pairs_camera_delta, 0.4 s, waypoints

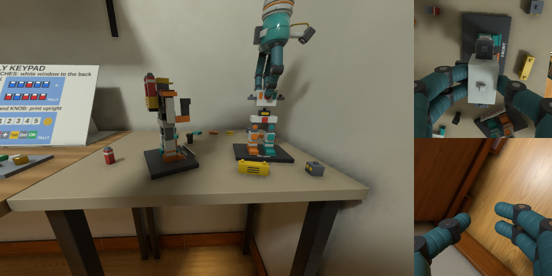R 171 744 -161, -17 92 -35, -57 20 80, 25, tips 0 -22 145, 12 21 147, -12 21 147. L 146 -115 341, -1 95 32, -9 32 -94, 24, tips 0 20 144, 12 -21 146, -12 -21 146. Base. Head 16 17. Camera 938, 0 -96 -29

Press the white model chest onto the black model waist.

R: position x=+0 y=+0 z=+0 grip=+1 thumb thumb_x=+0 thumb_y=+1 thumb_z=+0 index index_x=+0 index_y=+0 index_z=+0 middle middle_x=+0 middle_y=+0 middle_z=+0 | L: position x=+0 y=+5 z=+2 rotation rx=+0.0 ry=+0.5 rz=+0.1 grip=-15 thumb thumb_x=+0 thumb_y=-26 thumb_z=-12 index index_x=+0 index_y=+21 index_z=-8 middle middle_x=+0 middle_y=+21 middle_z=-8 | base forward=+0 left=+0 turn_left=+0.0 | head pan=-0.1 tilt=+0.1
